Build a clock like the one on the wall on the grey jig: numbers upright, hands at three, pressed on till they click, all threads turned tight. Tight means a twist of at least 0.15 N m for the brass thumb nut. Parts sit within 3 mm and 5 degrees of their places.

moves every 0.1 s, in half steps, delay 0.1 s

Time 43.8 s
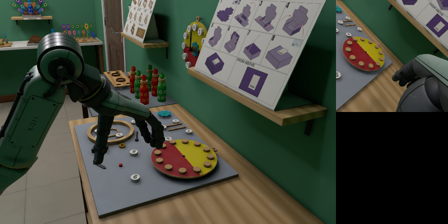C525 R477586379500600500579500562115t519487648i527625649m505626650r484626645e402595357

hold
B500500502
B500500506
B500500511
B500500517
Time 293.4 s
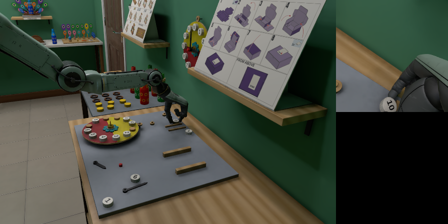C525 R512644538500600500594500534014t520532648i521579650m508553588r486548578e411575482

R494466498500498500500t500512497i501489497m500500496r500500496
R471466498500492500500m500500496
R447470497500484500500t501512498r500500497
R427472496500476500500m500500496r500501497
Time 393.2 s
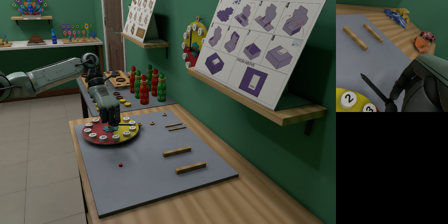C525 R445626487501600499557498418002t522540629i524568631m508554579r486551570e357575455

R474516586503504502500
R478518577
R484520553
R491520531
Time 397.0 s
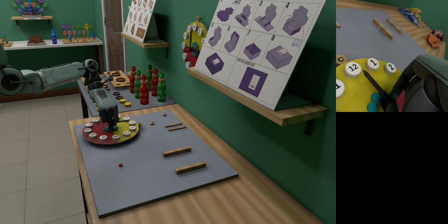C525 R438638510501600500562500422002t521540627i524569631m508554576r486552568e362573464

R500504500
hold
hold
R500508500t502506499i502492497
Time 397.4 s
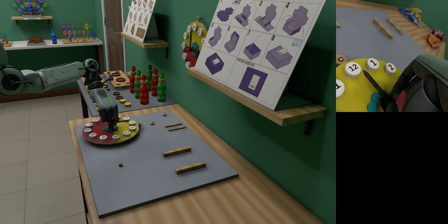C525 R438638510500600500563500422002t521541627i524569631m508554576r486552568e362573464

R500510500t502511496i503487493m500500502r500499502
Rt503517492i504481489m500500501r500499501
hold
Rm500500499r500501499
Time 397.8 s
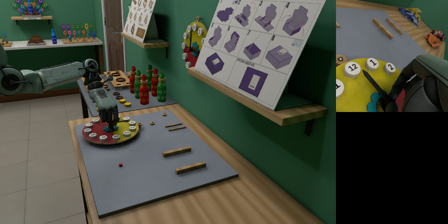C525 R438638510501600500562500422002t522541627i525569631m508554577r486551569e362573464

hold
Rm500500499
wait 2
R500514500
R500516500
hold
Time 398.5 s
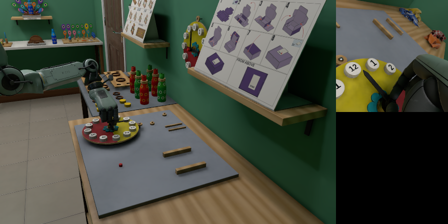C525 R438638510501600500563500422002t521541627i524569631m508554576r486552568e362573464

hold
R500520500
R500522500
hold
R500522500
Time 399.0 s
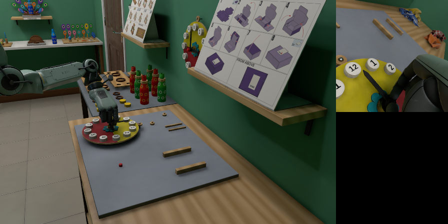C525 R438638510501600500562499422002t521540627i524569631m508554576r486552568e362573464

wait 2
R500526500
R500528500
R500528500
hold
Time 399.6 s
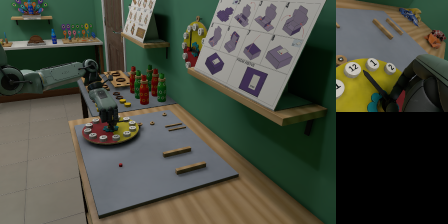C525 R438638510501600500562499422002t521540626i524569630m508554576r486552568e362573465

hold
R500532500
R500534500
R500534500
hold
R500518500
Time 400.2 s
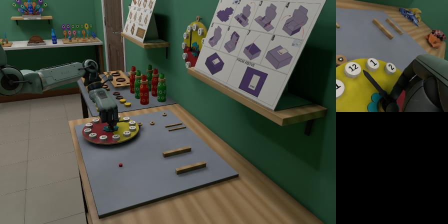C525 R438638509501600500562499422003t521540626i524569630m508554576r486552568e362573465

R500502500
R500500500
hold
hold
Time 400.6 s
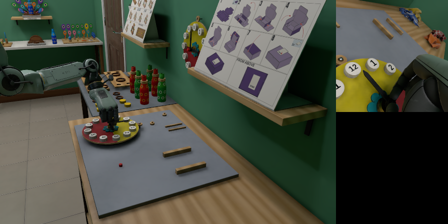C525 R438638510500600500563500422002t521540627i524569632m508554576r486552568e362573464

Rt502514495i503486492
R500502500t501505498i501495497
Rt500499500i500501500
hold
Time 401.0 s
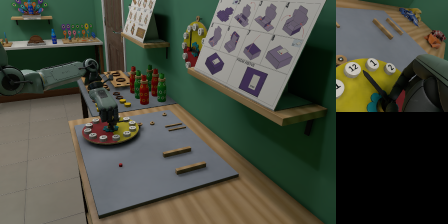C525 R438638510500600500563500422002t522541628i525569632m508554576r486552568e362573464

Rt500498500
Rt500498500i500501500
Rt500496500i499504500
Rt500493500i499508499m500499504r500499503
Rt501496501m500499508r500499506
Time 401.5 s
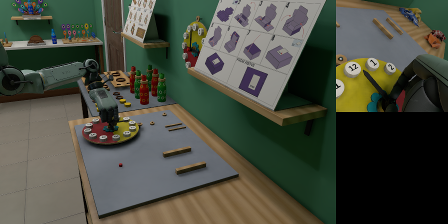C525 R438638510500600499562500422008t521536627i524573631m508553577r486552568e362573464

Ri500504499m500498509r500499506
Rt501502501m500500507r500499506
Rm500500505r500498505
R500498500i500499500m500501504r500498505
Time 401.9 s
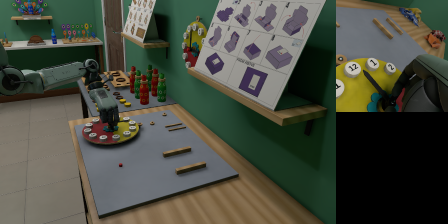C525 R438638510500600499562500422011t522535628i524577630m508552587r486550576e362573464

R500492500
R500484500
R500470500r500500501
R502462494
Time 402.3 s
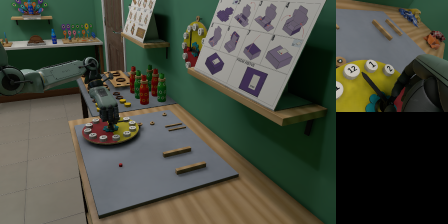C525 R438635510500600500563500422010t522535628i524576631m508553589r486549579e362573464

R510470467
R518484438
R525500416
R528510405
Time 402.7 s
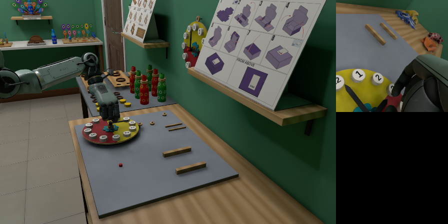C525 R442630498500600500563500422010t522536628i524576631m508553589r486549580e359574458

R529518404500502500500
R529520404
R529522404
R529522404
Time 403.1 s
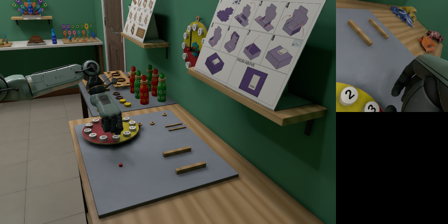C525 R448634476499600500562501421010t522536628i524576631m508553589r486549580e354575451

R529524404500502497500
R529524406
R526526414
R523524424
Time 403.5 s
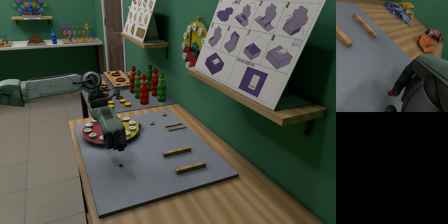C525 R454639458499600501561501421010t522536628i524576631m508553589r486549580e352576448

R517520445
R511516466
R507508485
R501502496
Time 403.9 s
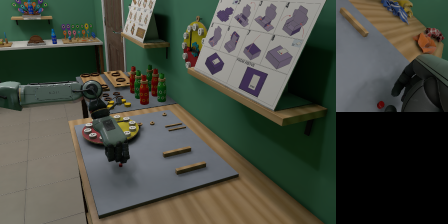C525 R457643447500600501561501421010t522536628i524576631m508553589r486549580e352576447

hold
hold
R505508504
R508516506
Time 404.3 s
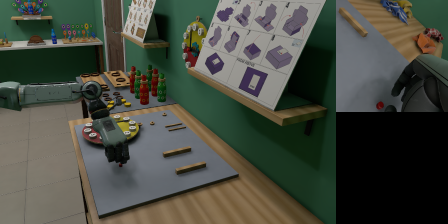C525 R457643447500600500561500421010t522536628i524576631m508553589r486549580e352576447

R508524506498502499500
R505530504
R502526501500500500500
R500518500
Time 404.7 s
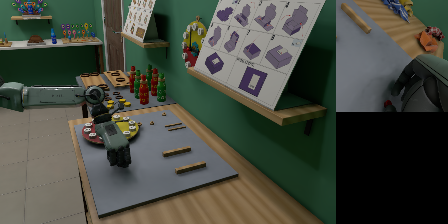C525 R458649448500600500561500421010t522536628i524576631m508553589r486549580e355575448

R498510499
hold
hold
Rt500501500i500498500
Rt500504500i501495500
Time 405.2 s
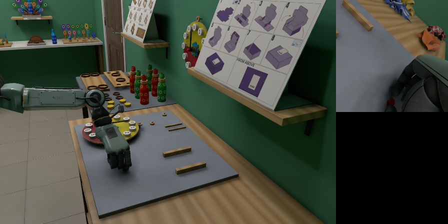C525 R458650448500600500561500421010t522536628i524576631m508553589r486549580e355575448

hold
Rt500504500i501495500
Ri500495500
Ri500495500
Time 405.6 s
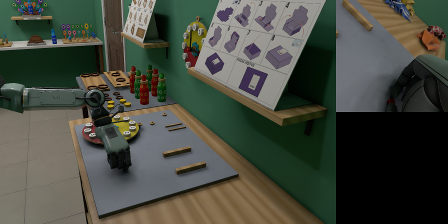C525 R458650448500600500561500421002t523540628i525570631m508553589r486549580e355575448

Rt500502500i500495500
Rt500499499i500499499
Rt500502499i500498498m500500497r500500497
Rm500500496r500500496
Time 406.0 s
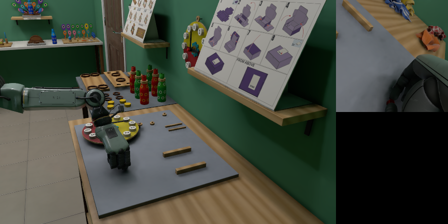C525 R458650448500600500561500421002t522540628i525568630m508553589r486549579e355575448

Rt500504499i500497499
Rm500500496r500500497
Rm500500496r500500497
Rr500500497
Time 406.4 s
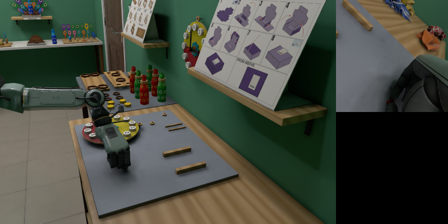C525 R458650448500600500561500421000t522541628i525567630m508553583r486549575e355575448

Rm500500496r500501497
R500500503t501504499r500501497
R496494512
R492486524
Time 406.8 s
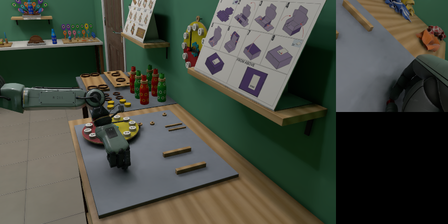C525 R458650449500600500561500421000t522541628i525567630m508553580r486550571e355575448

R484476543
R481466561
R475462574i500496499m500500499r500501499
R472460582
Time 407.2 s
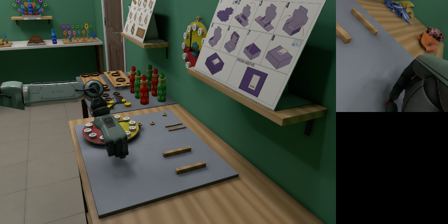C525 R454643462501600500561499421000t522542629i525567631m508553579r486550570e353575449

R471462586
R471466589
R469472592
R471476594
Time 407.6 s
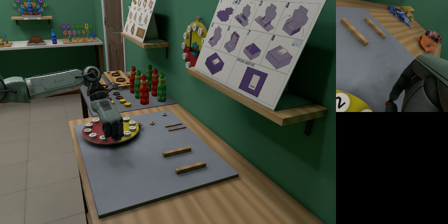C525 R447635481501600499561499421000t522541629i525567631m508553579r486551570e355575452

R469478595
R469480592
R472490585
R475500574
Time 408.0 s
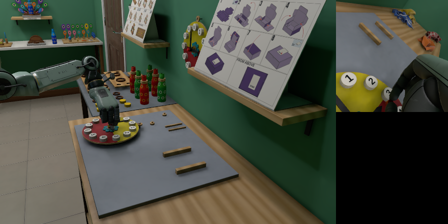C525 R441632499501600499561499421000t522541629i525567631m508553579r486551570e359574458

R481506557
R487508536
R495506516
hold
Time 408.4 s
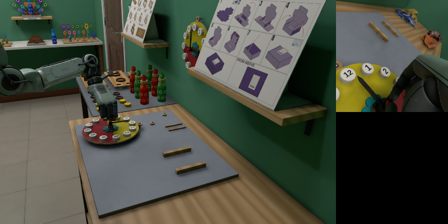C525 R438633509501600499561499421000t522541629i525567631m508553579r486551570e362573464

hold
hold
R500504500
R500508500
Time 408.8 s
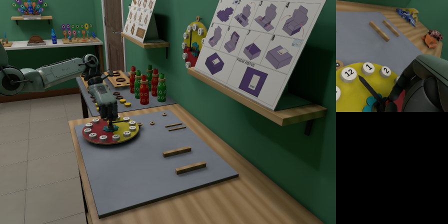C525 R438633509500600500561500421000t522541629i525567631m508553579r486551570e362573464

R500508497
R498508499
R500506500
hold
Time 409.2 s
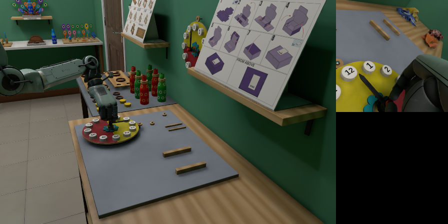C525 R438635509500600500561500421000t523541629i525567631m508553579r486551570e362573464

R500502500
hold
Rt500503499i500498499
Rt500501500i500499500
Rt500499500i500501500
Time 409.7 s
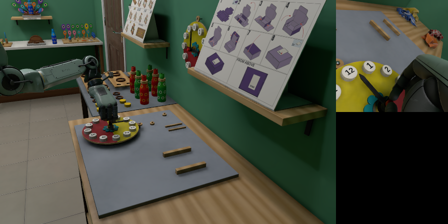C525 R438635509500600500561500421000t522541629i525567631m508553579r486551570e362573464

hold
Rt500498500i500502500
Rt500498500
Rt500496500i499504500
Rt500494500i499508500m500500503r500499503
